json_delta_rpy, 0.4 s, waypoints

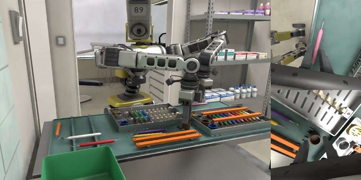R 542 -89 49, 0 -1 -100, -54 84 0, 37. L 373 152 41, -14 3 -99, 96 -23 -14, 19. Base. Camera 1096 -644 370, -83 49 -27, 50 86 0

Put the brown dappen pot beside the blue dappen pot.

{"right": {"position": {"x": 0.5, "y": -1.4, "z": -19.3}, "rotation": {"roll": 0.4, "pitch": -0.3, "yaw": 0.0}}, "left": {"position": {"x": 0.0, "y": 0.2, "z": 0.3}}}
